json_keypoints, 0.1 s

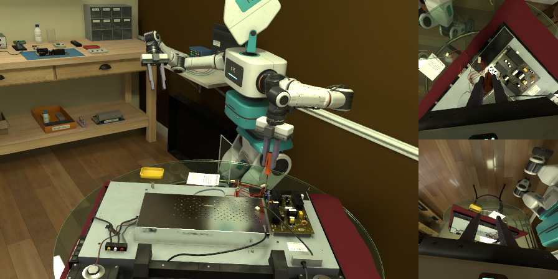R 480 -132 308, 0 57 -82, -100 -1 0, 46. L 231 564 220, 0 0 -100, -51 86 0, 23. Base. Camera 923 1664 888, -34 -84 -42, -94 35 6
{"right": {"points": [480.8, -200.6, 406.5, 513.1, -131.6, 308.1, 447.6, -132.1, 308.1]}, "left": {"points": [230.7, 563.8, 340.2, 219.7, 581.8, 220.2, 241.5, 545.3, 220.2]}, "base": [0.0, 0.0, 0.000]}

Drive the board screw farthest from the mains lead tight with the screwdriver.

{"right": {"points": [481.1, -201.2, 406.2, 513.1, -132.0, 308.0, 447.6, -132.7, 308.0]}, "left": {"points": [230.7, 562.8, 350.2, 225.4, 571.3, 230.2, 235.7, 553.8, 230.2]}, "base": [0.0, -0.1, 0.000]}
